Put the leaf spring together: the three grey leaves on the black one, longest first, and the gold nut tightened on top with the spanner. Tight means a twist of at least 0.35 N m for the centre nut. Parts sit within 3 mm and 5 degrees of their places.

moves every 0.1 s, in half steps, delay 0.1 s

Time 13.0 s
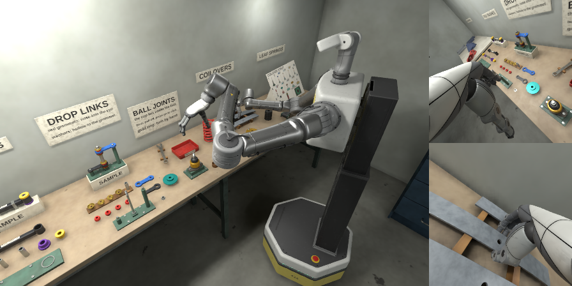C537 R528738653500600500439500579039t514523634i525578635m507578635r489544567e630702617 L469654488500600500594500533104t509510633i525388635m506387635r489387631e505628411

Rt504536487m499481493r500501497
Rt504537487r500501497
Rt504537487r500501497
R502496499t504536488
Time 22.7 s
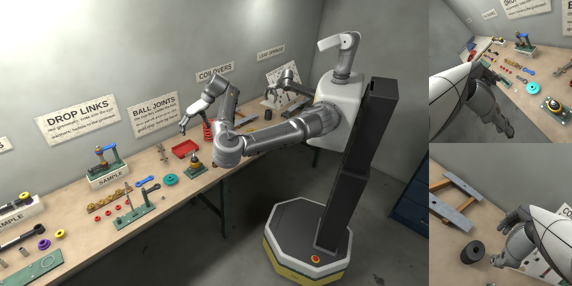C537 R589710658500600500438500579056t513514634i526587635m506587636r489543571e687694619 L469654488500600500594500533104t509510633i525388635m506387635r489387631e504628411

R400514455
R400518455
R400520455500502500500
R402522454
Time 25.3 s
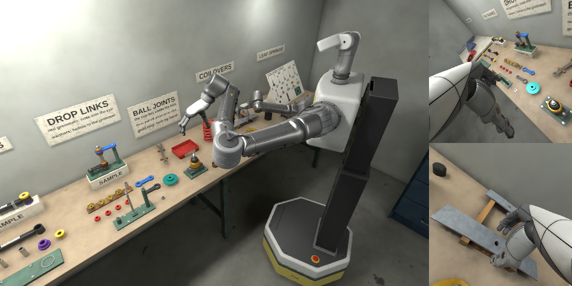C537 R540736637500600500439500579056t513514634i526587635m506587636r489543571e642708613 L469654488500600500594500533104t509510633i525388635m506387635r489387631e505628411

hold
hold
Rt500502500i500498500m500498500
Rt501505500i500495500m500495500
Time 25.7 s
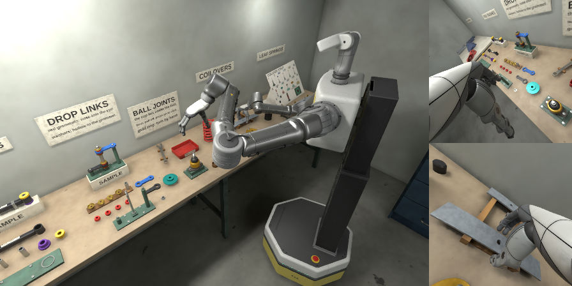C537 R540737637500600500439500579056t513514634i526587635m506587636r489543571e642709612 L469654488500600500594500533104t509510633i525388635m506387635r489387631e505628411

Rt501508500i500492500m500491500
Rt502510501i500490500m500489500
Rt502510501i500489500m500489500
Rt500499500m500499500
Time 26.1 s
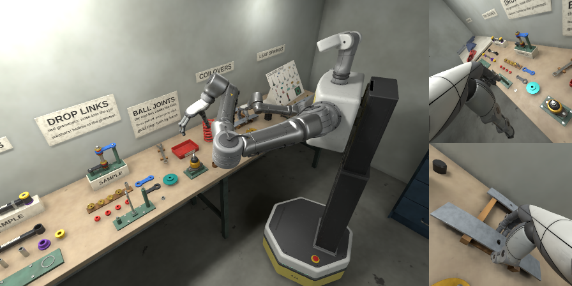C537 R540737637500600500439500579042t514521634i526579636m506579636r489543571e642709612 L469654488500600500594500533104t509510633i525388635m506387635r489387631e505628411

Rt501513497i499494498m500494497r500500499
Rt502527492i498489496m500488494r500500497
R503500498t504538487i498484495m500483493
Rt504536488r500500497
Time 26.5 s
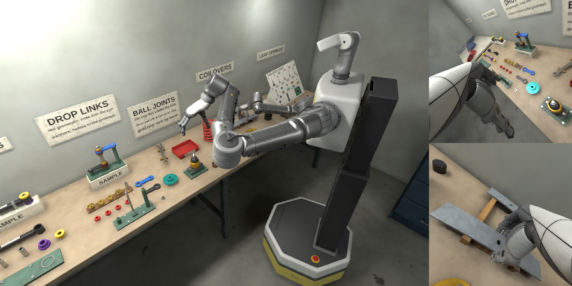C537 R540737637500600500439500579039t514522634i525577635m507578635r489544570e642709612 L469654488500600500594500533104t509510633i525388635m506387635r489387631e505628411

Rt504537488i498481495m499481494r500500497
Rt504536488r500500497
Rt504536488r500500497
R503496501t504536487r500501497
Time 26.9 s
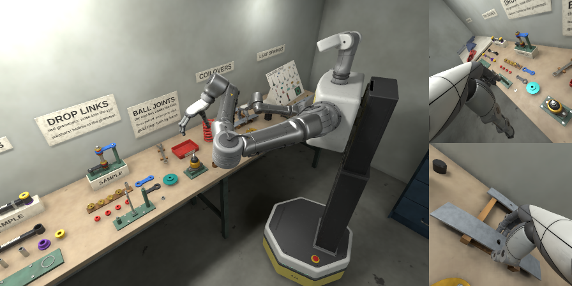C537 R540737637500600500439500579039t514523634i526577635m507578635r489544566e642709612 L469654488500600500594500533104t509510633i525388635m506387635r489387631e505628411

R503484501t504536488r500501497
R503466501t504536488r500501497
R503438501t504536488r500501497
R511414502t504536488
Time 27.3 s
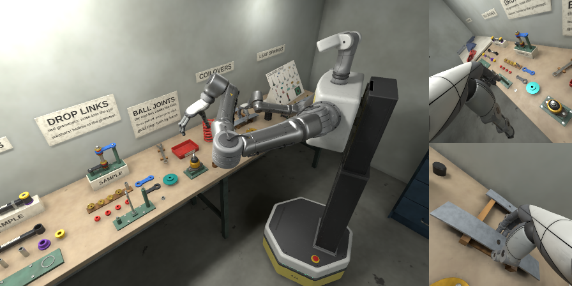C537 R540734637500600500439500579039t514523634i525577635m507578636r489545562e642708612 L469654488500600500594500533104t509510633i525388635m506387635r489387631e505628411

R532408513t504536488r500501499
R554416525t503536488r500501499e525474536
R579444535t503536488e558478532
R598468542t503536488e583482523
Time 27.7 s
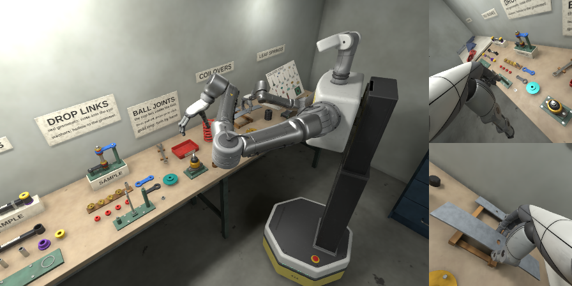C537 R548717641499600500439499579039t514523634i525577635m507578636r489546560e644704618 L469654488500600500594500533104t509510633i525388635m506387635r489387631e505628411

R607486545t503536488e600484512
R607492545t503536488e603484505
R606494544t503537488e603480501
R606496544t503536488
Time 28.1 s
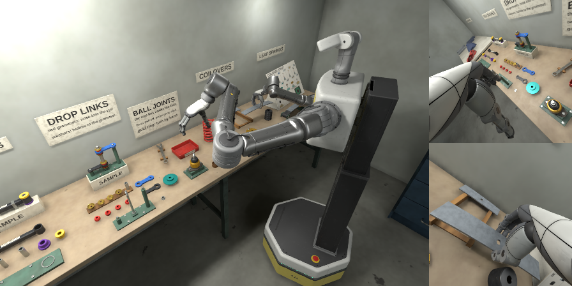C537 R570716650499600500439500579039t514523634i525577635m507578636r489546560e664701620 L469654488500600500594500533104t509510633i525388635m506387635r489387631e505628411

R606494544502498499500t503536488
R606494544t503536488
R605494545t503537488
R605494545t503537488
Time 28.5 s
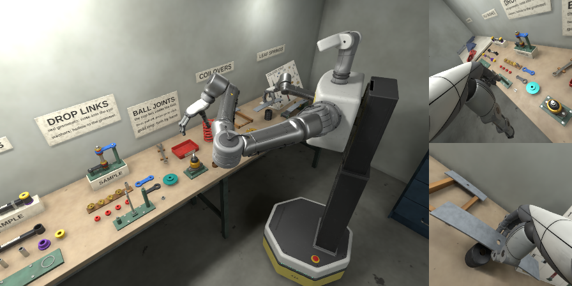C537 R591716659499600500438499578039t514523634i525577635m507578636r489546560e686696618 L469654488500600500594500533104t509510633i525388635m506387635r489387631e505628411

R606494544t503536488
R606494544t503536488
R606494544t503536488
R605494542t503537488
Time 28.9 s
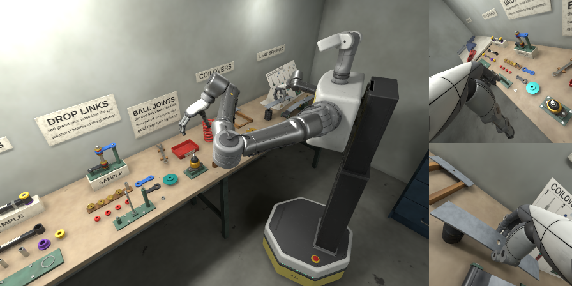C537 R613715669499600500438499578039t514523634i525577635m507578636r489546560e704689611 L469654488500600500594500533104t509510633i525388635m506387635r489387631e504628411

R605496542t503537488
R606494544t503537488
R606494544499498498500t503536488
R603494543t503536488
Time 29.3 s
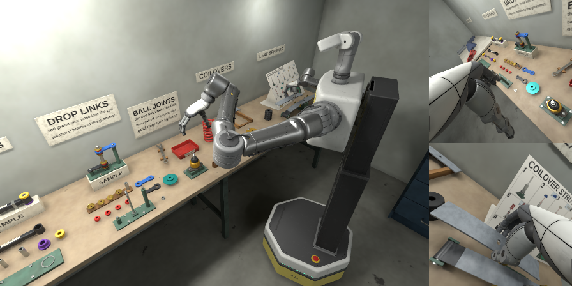C537 R635716678499600500438500578039t514523634i525577635m507578636r489546560e718683604 L469654489500600500594500533104t509510633i525388635m506387635r489387631e504628411

R603494543502500499500t503537488
R602494541t503537488
R595496537t503536488
R582500531t503536488
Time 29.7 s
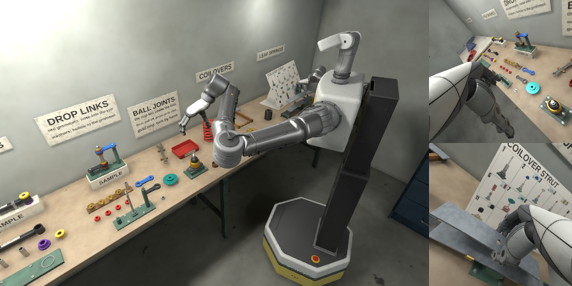C537 R657716687500600500437500578039t514523634i525577635m507578636r489546560e726675599 L469654489500600500594500533104t509510633i525388635m506387635r489387631e504628411

R552512519t503537488
R524520508t503537488
R507516500t503537488
Rt503537488
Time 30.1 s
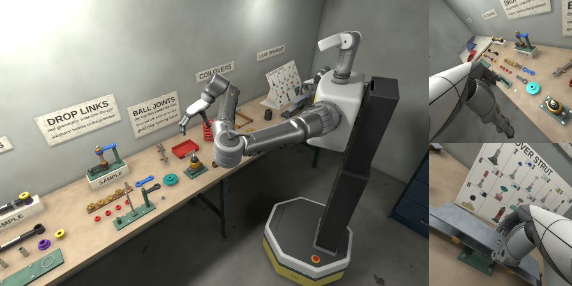C537 R666720691500600500437500578039t514523634i525577635m507578636r489546560e729674597 L469654489500600500594500533104t509510633i525388635m506387635r489387631e504628411

Rt503537488
Rt503537488
Rt503537488
Rt503537488
R498492497t503537488
R497492495t503537488
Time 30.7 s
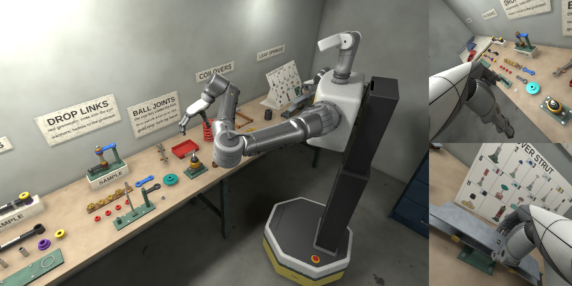C537 R666720691500600500437500578039t514523634i525577635m507578636r489546560e728674597 L469654489500600500594500533104t509510633i525388635m506387635r489387631e504628411

Rt503537488
Rt503537488
Rt503537488
Rt502537488
R501494497t502537488
R501498497501498497500t502537488
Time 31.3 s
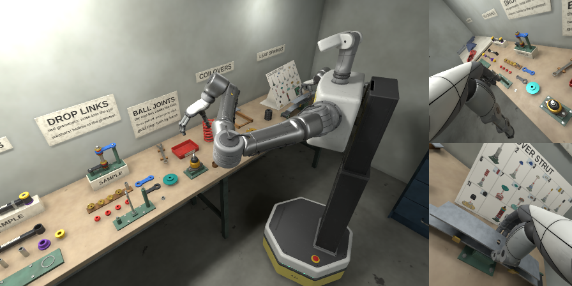C537 R666720691500600500437500578039t514523634i525577635m507578636r489546560e728674597 L469654489500600500594500533104t509510633i525388635m506387635r489387631e504628411

R501506497502498496500t502537488
R501512497t502537488
R501518497t502537488
R501522497t502537488
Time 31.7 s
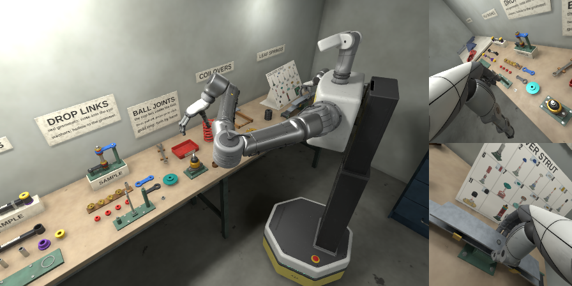C537 R666723691502600501437500577039t514523634i525577635m507578636r489546560e728675597 L469654489500600500594500533104t509510633i525388635m506387635r489387631e504628411

R501522497t502537488
R501516497t502537488m499481493
R501508497t501519496i499491498m500490497
Rt500501500i500499500m500499500
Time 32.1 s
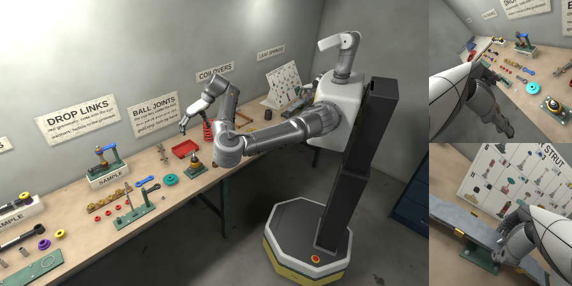C537 R666728691502600501437500577039t514523634i525577635m506578636r489546560e727678596 L469654489500600500594500533104t509510633i525388635m506387635r489387631e504628411

Rt500499500i500501500m500501500
R501498497i500501500
Rt500500499i500501500m500501500
Ri500501500m500501500
Rt499496500i500505500m500505500r500500501
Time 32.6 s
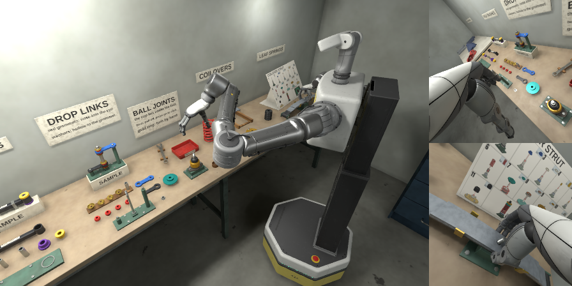C537 R666729691502600501437500577043t514520634i526579635m506580636r489546560e726678596 L469654488500600500594500533104t509510633i525388635m506387635r489387631e504628411

Rt499493500i500508500m500508499r500498505
Ri500508500r500499506
Rt500497500i500504500r500499506
Rm500501500r500499506
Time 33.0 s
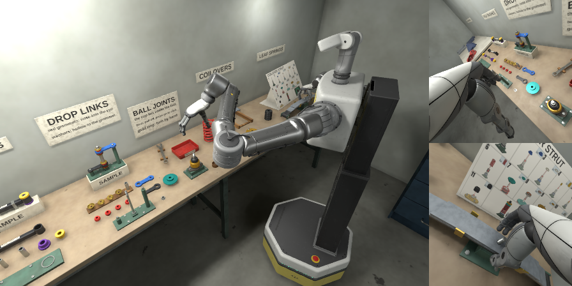C537 R666729691502600501437500577057t513514634i526587635m507587635r489545565e726678596 L469654488500600500594500533104t509510633i525388635m506387635r489387631e504628411

Rt500501500i500499500r500499505
Rr500499504
hold
hold
R501476497
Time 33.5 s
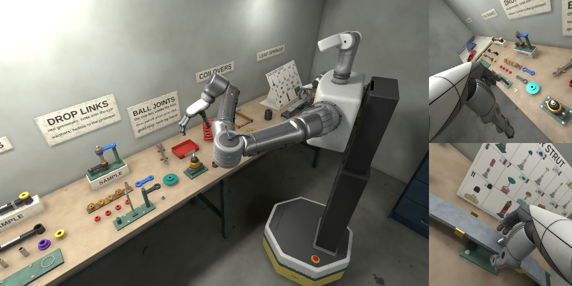C537 R666729691502600501437500577057t513514634i526587635m507588635r489544571e726678596 L469654488500600500594500533104t509510633i525388635m506387635r489387631e504628411

R498452497
R484436494
R466438488t500498500i500502500m500502500
R437450479t499495500i500506500m500505500
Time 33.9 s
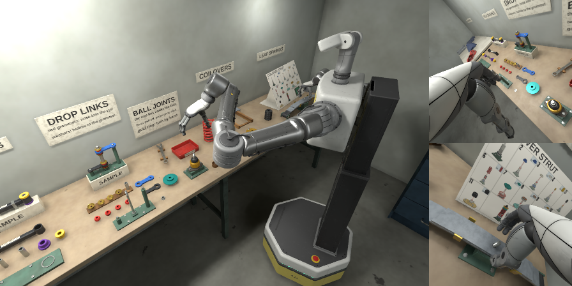C537 R664721691502600501437500577057t513514634i526587635m507587635r489543571e728675598 L469654488500600500594500533104t509510633i525388635m506387635r489387631e504628411

R411468469t499493500i500508500m500508500
R397478466500502500500t499494500m500506500
R395482465
R395482465499500503500
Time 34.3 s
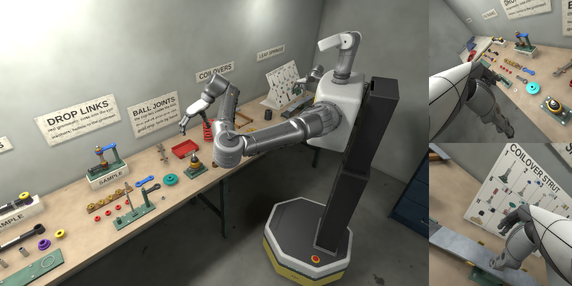C537 R648714686502600501437500578070t512508634i526594635m507594635r489543571e724675603 L469654488500600500594500533104t509510633i525388635m506387635r489387631e504628411

R395484465
R395484465
R393486466
R392488469
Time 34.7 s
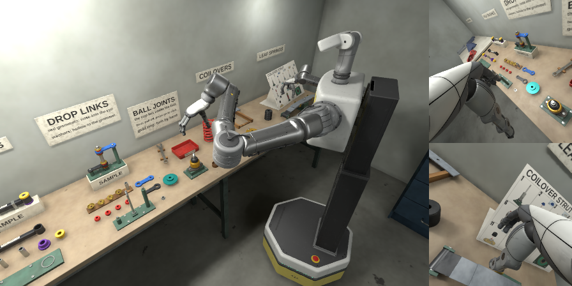C537 R626711679501600501437500578072t511507634i526595635m507595635r489543571e713679612 L469654488500600500594500533104t509510633i525388635m506387635r489387631e504628411

R392490472
R392494472498502501500
R391496475
R391500477
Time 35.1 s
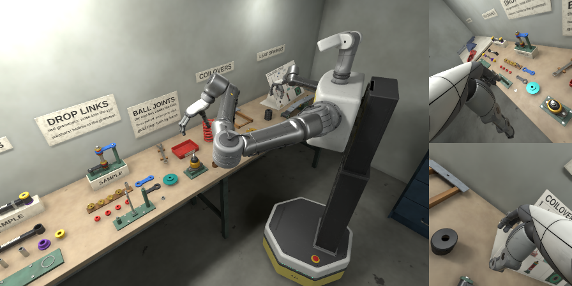C537 R603709673502600501438500578072t511507634i526595635m507595635r489543571e698683622 L469654488500600500594500533104t509510633i525388635m506387635r489387631e504628411

R390502480501500502500
R391504482
R390506485
R392510486
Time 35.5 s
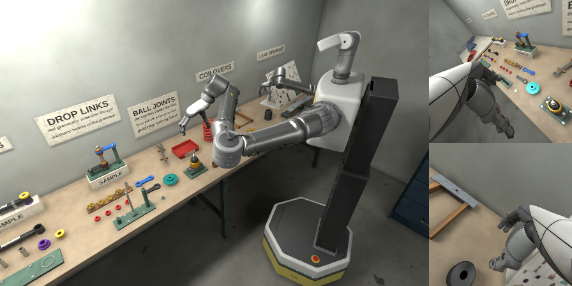C537 R580710670501600501438500579072t511507634i526595635m507595635r489543571e677687629 L469654488500600500594500533104t509510633i525388635m506387635r489387631e504628411

R391514489499500503500
R392516491
R393518492
R391518494
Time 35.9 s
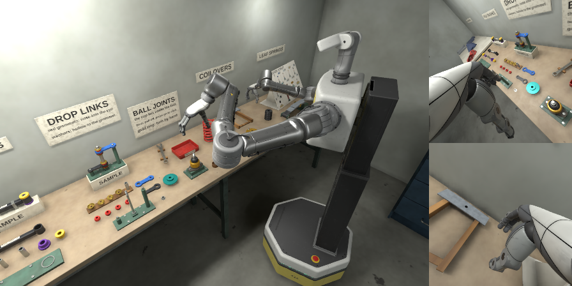C537 R556713668501600500439501579072t511507634i526595635m507595635r489543571e655690631 L469654488500600500594500533104t509510633i525388635m506387635r489387631e504628411

R392520495
R392520495501502502500
R398520496
R423524495
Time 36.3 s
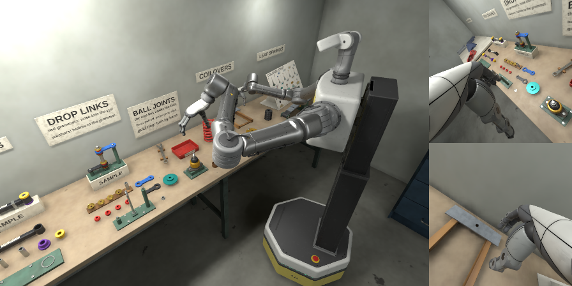C537 R533717667501600500439501579072t511507634i526595635m507595635r489543571e632691628 L469654488500600500594500533104t509510633i525388635m506387635r489387631e505628411

R450528496
R468530499
R472528501
R480534499
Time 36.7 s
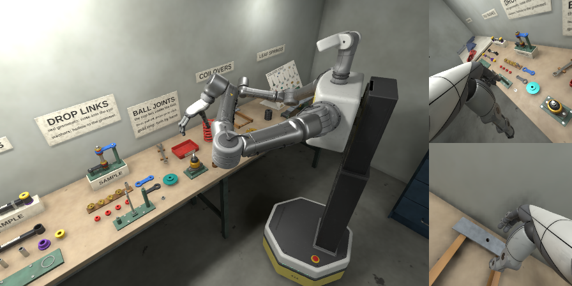C537 R520723666501600500439501579072t511507634i526595635m507595635r489543571e620690625 L469654488500600500594500533104t509510633i525388635m506387635r489387631e505628411

R492538498
R500526500
hold
hold
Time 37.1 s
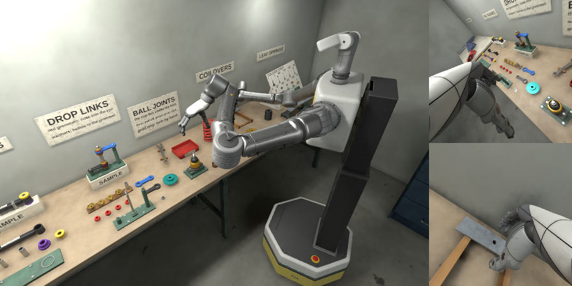C537 R517730666501600500439500579072t511507634i526595635m507595635r489543571e618692623 L469654488500600500594500533104t509510633i525388635m506387635r489387631e505628411

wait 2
R502498499
hold
R504498500
hold
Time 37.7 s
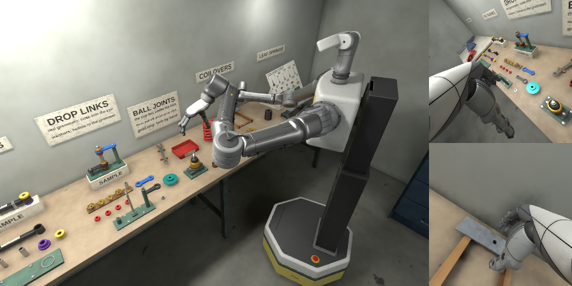C537 R517730666500600500439500579072t511507634i526595635m507595635r489543571e618692622 L469654488500600500594500533104t509510633i525388635m506387635r489387631e505628411

R503498501
hold
hold
R502512499
R502524499499500503500
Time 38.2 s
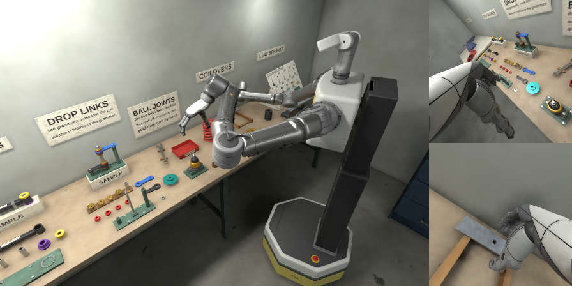C537 R517730667500600500439500579072t511507634i526595635m507595635r489543571e618692622 L469654488500600500594500533104t509510633i525388635m506387635r489387631e505628411

R503530501
R503526501
R502520499
R502512499
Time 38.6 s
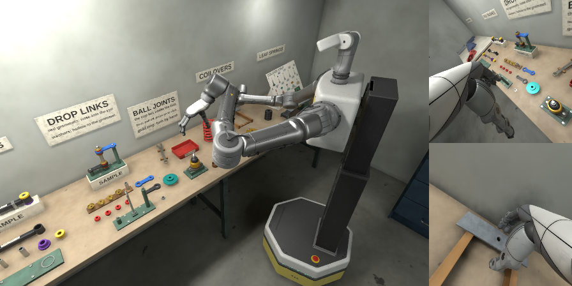C537 R517736667500600500439500579072t511507634i526595635m507595635r489543571e618694621 L469654488500600500594500533104t509510633i525388635m506387635r489387631e505628411

R502504499
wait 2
Rt501505500i500497500m500497500
Rt501508500i500493500m500493500
Rt502511500i500490500m500490500
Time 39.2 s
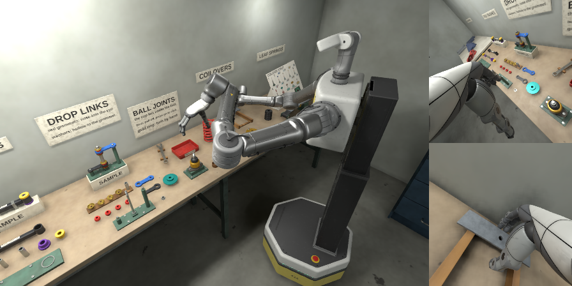C537 R517737667499600500439500579071t512507634i526595635m507595635r489543571e618694620 L469654488500600500594500533104t509510633i525388635m506387635r489387631e505628411

Rt502511500i500489500m500489500
Rt502510500i500501500m500501500
Rt501509500
Rt501509500
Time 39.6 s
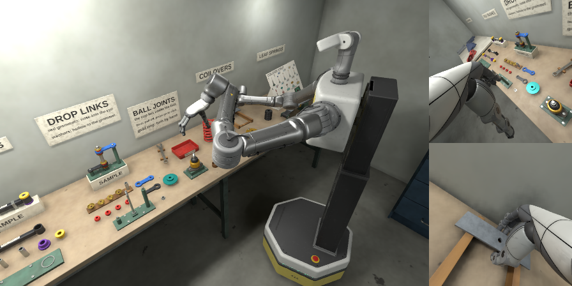C537 R517737667499600500439500579048t514520634i526585636m507585635r489543571e618694620 L469654488500600500594500533104t509510633i525388635m506387635r489387631e505628411

Rt501508500
Rt500499500i500498500m500498500
Rt500508498i499492500m500492499r500500498
Rt501519494i499486499m500487498r500500497
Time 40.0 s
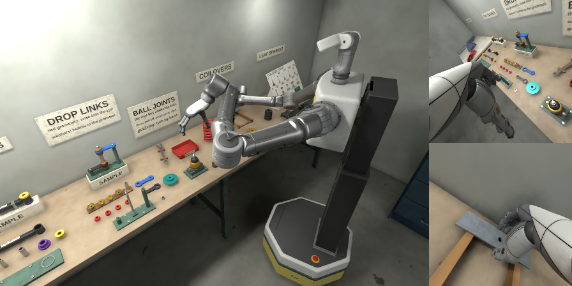C537 R517737667499600500439500579046t515528634i526590635m507590635r489543571e618694620 L469654488500600500594500533104t509510633i525388635m506387635r489387631e505628411

Rt503529490i499482497m500483496r500500497
Rt502528490r500500497
Rt502529490i499483497m499484496r500500497
Rt502529490r500500497
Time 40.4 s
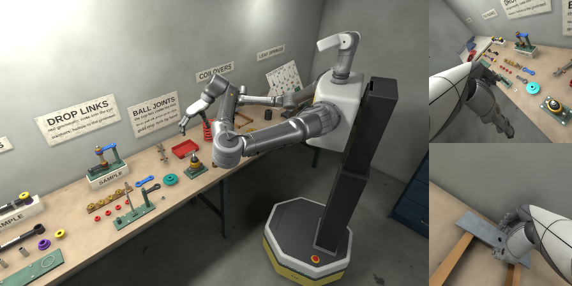C537 R517738667499600500439500579039t515529633i526584635m507585635r489544567e618694620 L469654488500600500594500533104t509510633i525388635m506387635r489387631e505628411

Rt502529489r500501497
Rt503529489i498484497r500501497
Rt503529489r500501497
Rt502529489m500485496r500501497
